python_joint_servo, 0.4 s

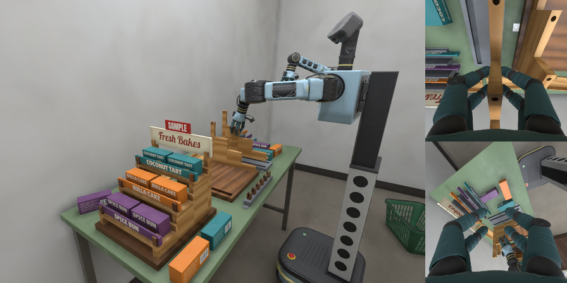R joints 105 69 -80 106 109 -100 -117, 444 -278 408, 9 22 -97, -93 37 0, 29, tips 19 -22 131, 19 22 131, -19 23 131, -19 -23 131. L joints 87 37 -99 92 73 -73 -23, 556 150 179, 26 3 -97, -13 99 0, 11, tips 19 13 130, 19 -15 131, -19 -15 130, -19 13 131. Torso joints 763. Base. Camera -155 1209 532, 61 -73 -31, -76 -65 0
right.servo_j([1.837, 1.212, -1.390, 1.848, 1.908, -1.740, -2.039])
right.gripper.move(0.029)
right.move_thumb(0.019, -0.022, 0.131)
right.move_index(0.019, 0.022, 0.131)
right.move_middle(-0.019, 0.023, 0.131)
right.move_ring(-0.019, -0.023, 0.131)
left.servo_j([1.515, 0.640, -1.721, 1.613, 1.271, -1.273, -0.402])
left.gripper.move(0.011)
left.move_thumb(0.019, 0.013, 0.130)
left.move_index(0.019, -0.015, 0.131)
left.move_middle(-0.019, -0.015, 0.130)
left.move_ring(-0.019, 0.013, 0.131)
torso.move(0.763)
base.move(0.000, 0.000, 0.000)

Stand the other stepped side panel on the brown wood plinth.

right.servo_j([1.845, 1.216, -1.402, 1.852, 1.910, -1.734, -2.039])
left.servo_j([1.716, 0.826, -1.608, 1.778, 1.467, -1.469, -0.481])
left.gripper.move(0.000)
left.move_thumb(0.019, -0.010, 0.117)
left.move_index(0.019, 0.023, 0.106)
left.move_middle(-0.019, 0.023, 0.106)
left.move_ring(-0.019, -0.023, 0.106)
torso.move(0.764)
